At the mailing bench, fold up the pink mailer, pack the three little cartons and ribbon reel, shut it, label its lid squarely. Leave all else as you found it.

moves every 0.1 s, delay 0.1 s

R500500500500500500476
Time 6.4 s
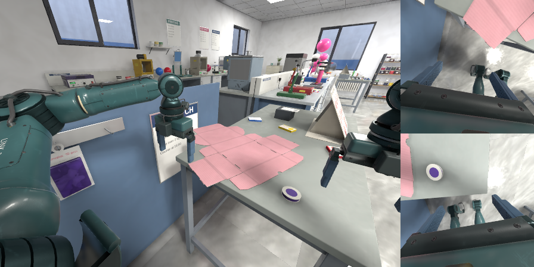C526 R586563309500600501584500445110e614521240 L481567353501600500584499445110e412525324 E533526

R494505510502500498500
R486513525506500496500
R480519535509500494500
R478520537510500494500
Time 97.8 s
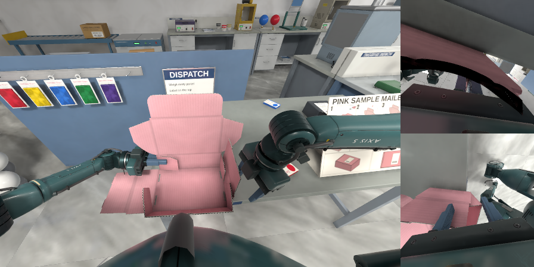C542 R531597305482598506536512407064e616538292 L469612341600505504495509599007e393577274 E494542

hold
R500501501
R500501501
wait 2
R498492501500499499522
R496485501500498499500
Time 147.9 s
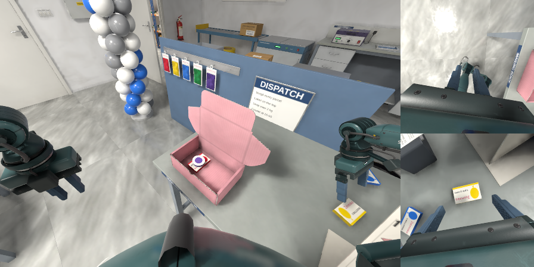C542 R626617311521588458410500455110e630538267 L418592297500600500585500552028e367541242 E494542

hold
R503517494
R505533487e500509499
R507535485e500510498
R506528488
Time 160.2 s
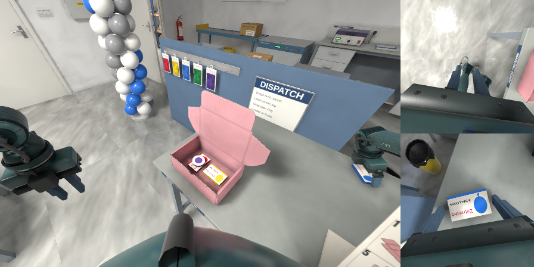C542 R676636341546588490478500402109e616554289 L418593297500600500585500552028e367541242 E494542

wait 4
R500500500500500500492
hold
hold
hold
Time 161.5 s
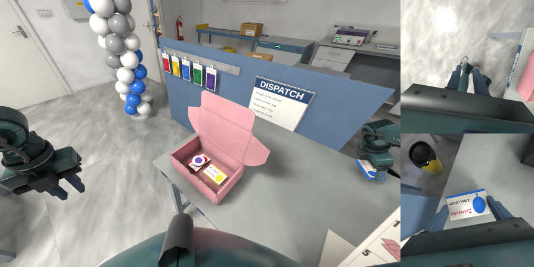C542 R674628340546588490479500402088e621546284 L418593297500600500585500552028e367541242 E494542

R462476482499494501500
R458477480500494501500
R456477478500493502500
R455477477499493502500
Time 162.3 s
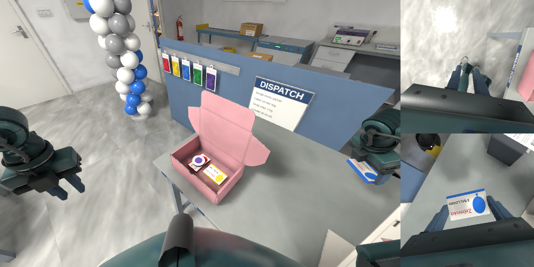C542 R638604324544590500500500400087e633540253 L418593297500600500585500552028e367541242 E494542

R457467503499492501500
R457466506499493501500
R458466507499493501500
R457466507500492501500
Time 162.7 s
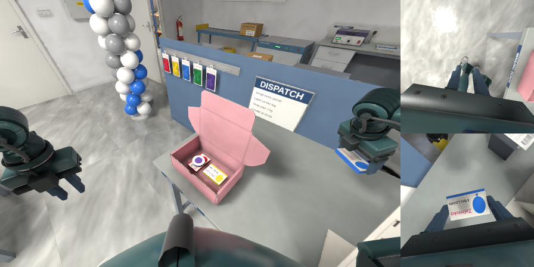C542 R620589325543590505512500401087e633538256 L418593297500600500585500552028e367541242 E494542

R457466506500492500500e492486524
R458465507500493500500e491482527
R458465507500493501500e488479528
R458467506499492501500e486481529
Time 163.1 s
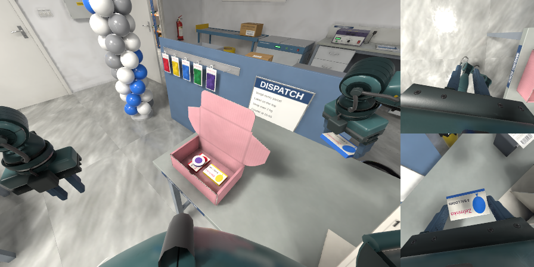C542 R601575328542590510523500403087e630533266 L418593297500600500585500552028e367541242 E494542

R457471504500492500500e484482529
R456478502500493500500e483482528
R455491496500493500500e483478523
R453505489500492501500e481477520
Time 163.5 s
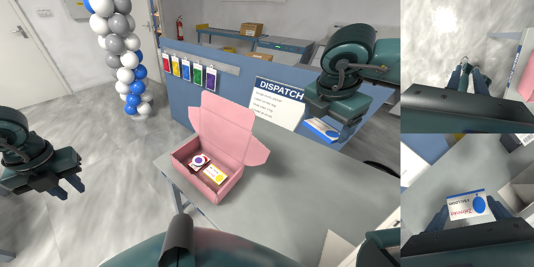C542 R582563329541590515534500406087e623525278 L418592297500600500585500552028e367541242 E494542

R453514485500492500500e480482522
R452518483500493500500e475487527
R451519483500493500500
R452518484500492500500
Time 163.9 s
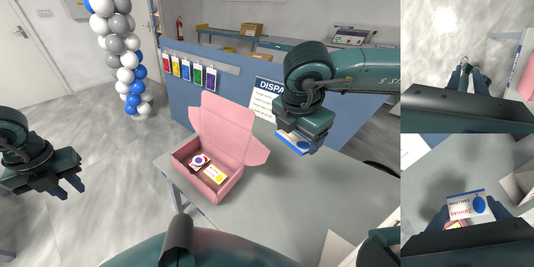C542 R564568323539590519543500410087e614516289 L418592297500600500585500552028e367541242 E494542

R452518485500492501500
R453520487500493501500
R457525498500493500500e457501529
R463529510501492500500
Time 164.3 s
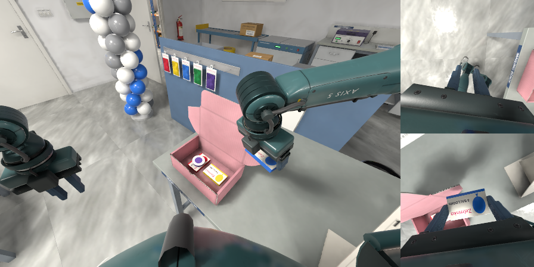C542 R544576317537590523553500415087e597514303 L418592297500600500585500552028e367541242 E494542

R467533520501492500500
R470536527501492500500
R472538530501492499500
R472538530501492499500
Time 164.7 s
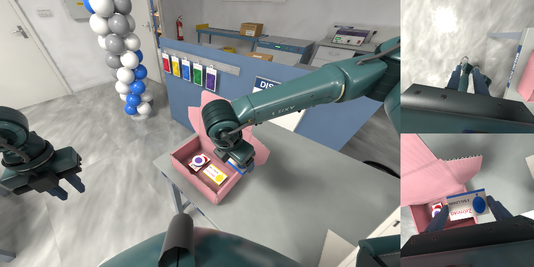C542 R527592325535589529563500422087e581520312 L418593297500600500585500552028e367541242 E494542

R472538530501492499500
R473536529501492500500
R482524520501495500500e483520505
R493510510
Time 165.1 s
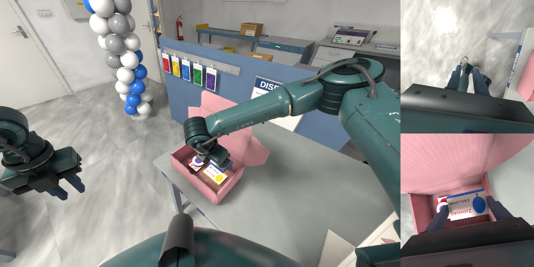C542 R515608337533588533571500430087e568530317 L418593297500600500585500552028e367541242 E494542

hold
hold
hold
hold
R501500500
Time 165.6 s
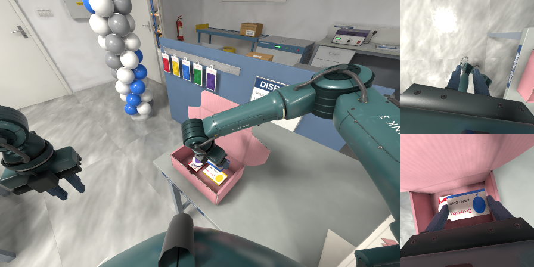C542 R515609338533588534571500430087e566532318 L418593297500600500585500552028e367541242 E494542

hold
R501500500
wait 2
R500522500
R500543500
R501548499
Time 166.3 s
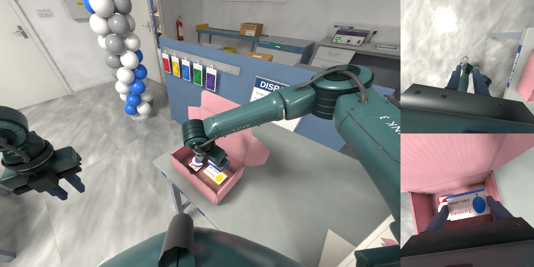C542 R515609338533588534571500430087e566534318 L418593297500600500585500552028e367541242 E494542

R500538500
R500527500
R500518500
R500509500
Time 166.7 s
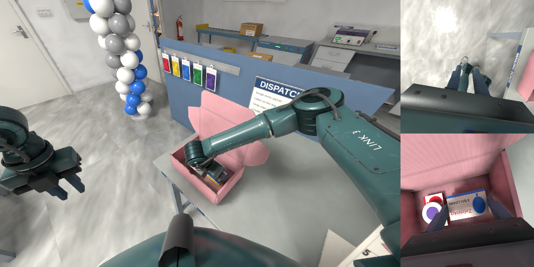C542 R515629338533588534571500430087e563544318 L418592297500600500585500552028e367541242 E494542

R500503499
hold
hold
hold
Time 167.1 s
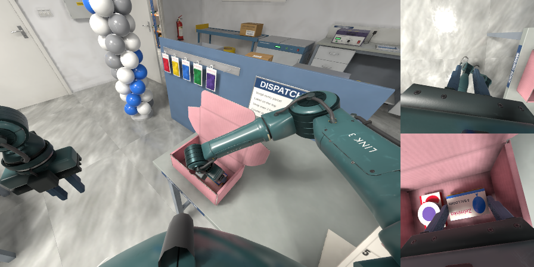C542 R515631338533588534571500430087e562546318 L418593297500600500585500552028e367541242 E494542

hold
R500501500500499500511
hold
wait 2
R500489500
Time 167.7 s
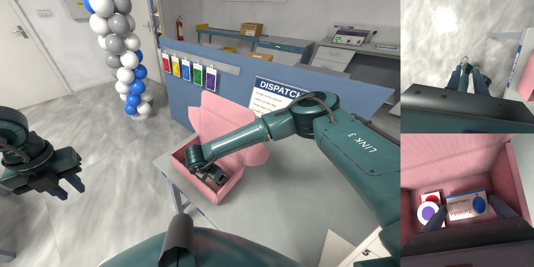C542 R515631338533588534572500431099e562546318 L418593297500600500585500552028e367541242 E494542

R500470500
R500457500
R500455499499498500500
R502461497498494500500
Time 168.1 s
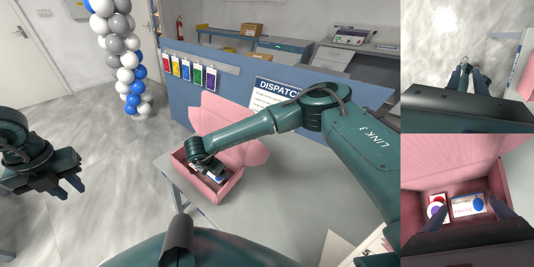C542 R515621338533588534572501431098e565539318 L418593297500600500585500552028e367541242 E494542

R504471493497488501500
R506479489496482501500
R507484487495478501500
R507487486495477502500
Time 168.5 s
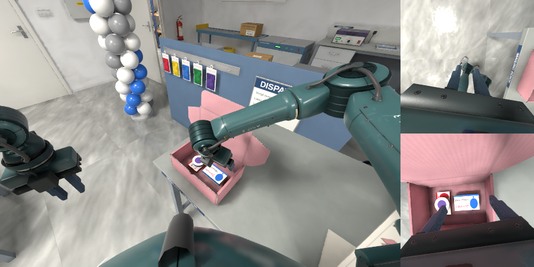C542 R517607335526590536583499444098e572530317 L418593297500600500585500552028e367541242 E494542

R507487486496477502500
R508487486497477501500
R507487486498476501500
R507487486499476501500
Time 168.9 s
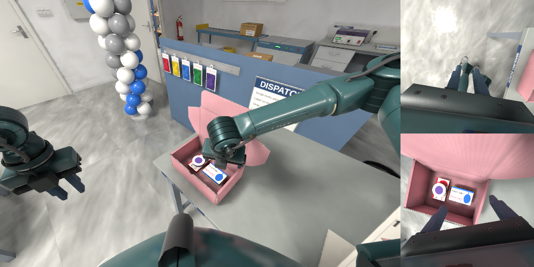C542 R519602330513592537596498472098e585526312 L418593297500600500585500552028e367541242 E494542

R507487486499476502500
R506490489499482501500
R503495495500491500500
R500499499500498500500
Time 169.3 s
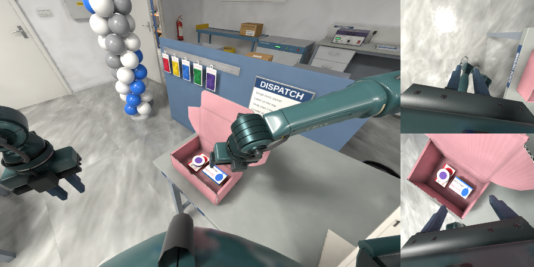C542 R522596324498593538600500507098e596523306 L418593297500600500585500552028e367541242 E494542

hold
hold
B500501499
B501503495
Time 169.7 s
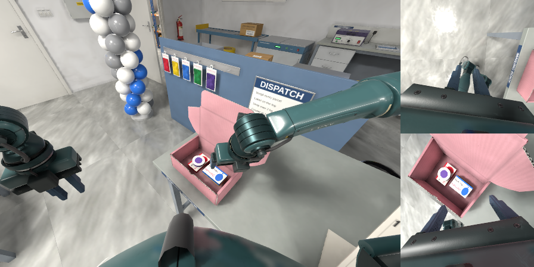C542 R523596323496593538599500511098e597523306 L418593297500600500585500552028e367541242 E494542

B502507489
B504511483
B505515477
B507519471
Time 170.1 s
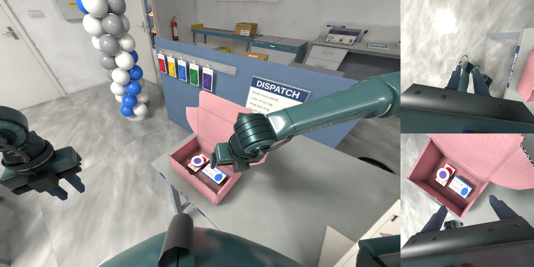C542 R523596323496593538599500511098e597523307 L418592297500600500585500552028e367541241 E494542

B508522466
B509525462
B510528458
B511531453
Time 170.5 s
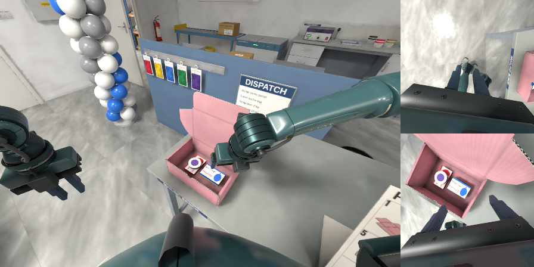C542 R523596323496593538599500511098e597523307 L418592297500600500585500552028e368541240 E494542

B512532450
B512534447
B513536444
B514537443
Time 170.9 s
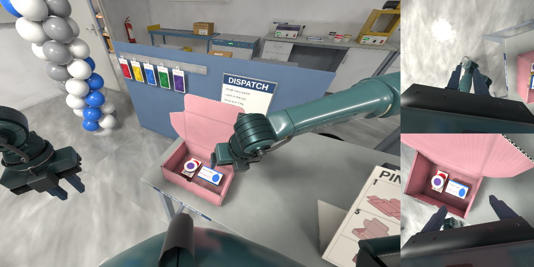C542 R523596323496593538599500511098e597523308 L418592297500600500585500552028e368541239 E494542

B515538442
B515538441
B514538441
B514537442
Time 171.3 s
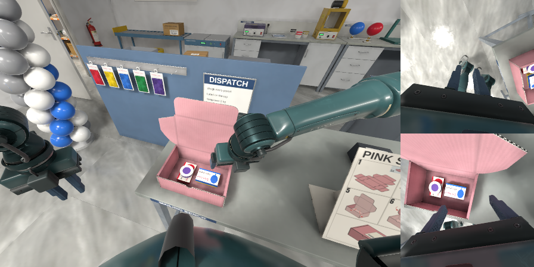C542 R523596323496593538599500511098e597523307 L418593297500600500585500552028e368541239 E494542

B514537442
B513536444
B512535447
B512533450
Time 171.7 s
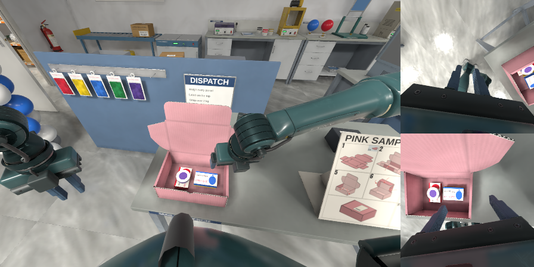C542 R523596323496593538599500511098e597523306 L418593297500600500585500552028e367541242 E494542

B511530453
B510528457
B509525461
B508522466
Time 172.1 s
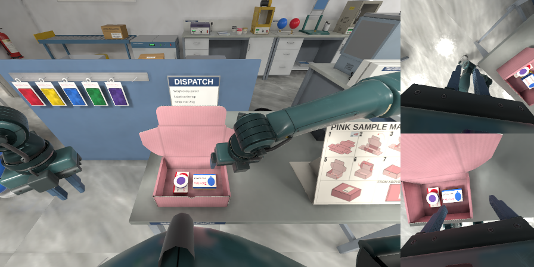C542 R523596323496593538599500511098e597523306 L418593297500600500585500552028e367541242 E494542

B507519471
B505515476
B504511482
B503508488
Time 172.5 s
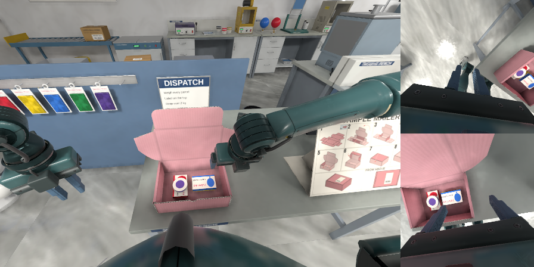C542 R523596323496593538599500511098e597523306 L418593297500600500585500552028e367541241 E494542

B501504494
hold
hold
hold
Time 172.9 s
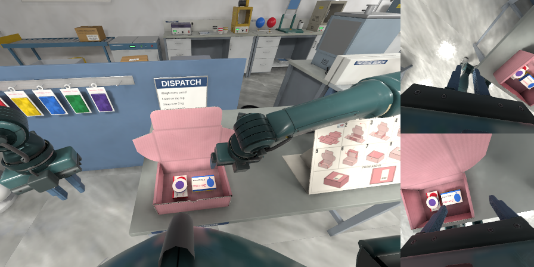C542 R523596323496593538599500511098e597523306 L418593297500600500585500552028e367541242 E494542

hold
hold
hold
R501515500500500500460 L504502511500494491540
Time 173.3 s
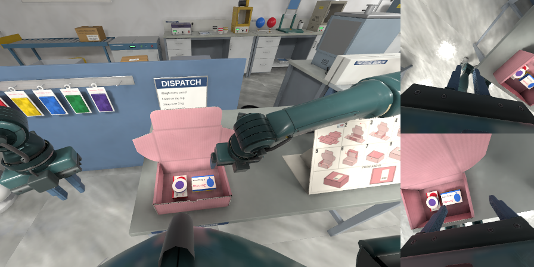C542 R523596323496593538599500511098e597523306 L418593297500600500585500552028e367541242 E494542

R501529501500500500460 L508504523500487483540
R501536502500500500460 L509505528499484480540
R501533502500500500460 L510504528499485479540
R501520500500500500464 L510504527498485479500
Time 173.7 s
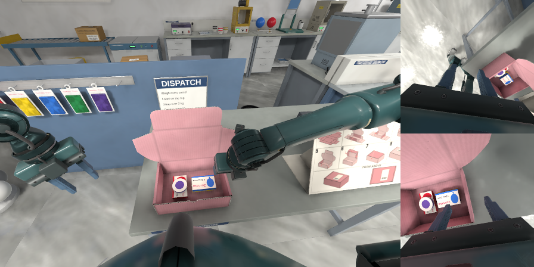C542 R523606324496593537599500511076e596529308 L421594305520598501575484564049e367542243 E494542

R500506500 L510503527496485479500
L510503527495486479500
L509503527495486478500
L509502527494487478500
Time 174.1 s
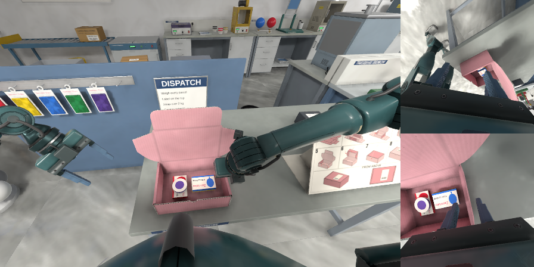C542 R523611324496593537599500511040e595532308 L426595318553585503548467581080e368545246 E494542

L509502527493488479500
L509502528492489479500
L509501527491489479500
L508501527490490479500
